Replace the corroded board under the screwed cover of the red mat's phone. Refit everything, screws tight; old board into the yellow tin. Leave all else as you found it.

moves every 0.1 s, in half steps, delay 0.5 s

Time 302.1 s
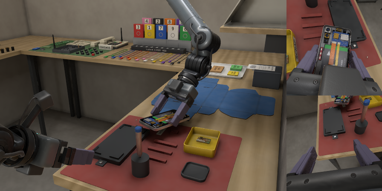C521 R457580376536557574590501456090e373504347 L511595439444567451433499574076e517495517

L490482507518500482500
L489478508517502480500
L487478510518502479500
L489480511521502479500
L490482510520504480500
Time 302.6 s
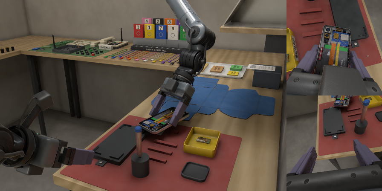C521 R457580376536557574590501456090e373504347 L510595439453577457432500573076e517494522

L493484510518508479500
L494484511518512479500
L500484508517512477500
L506486508517514477500
L513488507516516479500
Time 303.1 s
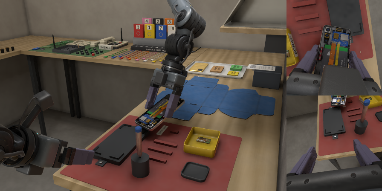C521 R457580376536557574590501456090e373504347 L507590442470592473433500574076e518491525

L518490504513514482500
L520492503510512484500
L520492503510512487500
L518494501507508490500
L513496501504506493500
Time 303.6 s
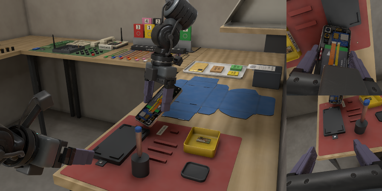C521 R457580376536557574590501456090e373504347 L506586445489599491441500581076e521490520

hold
L501498499
hold
hold
hold
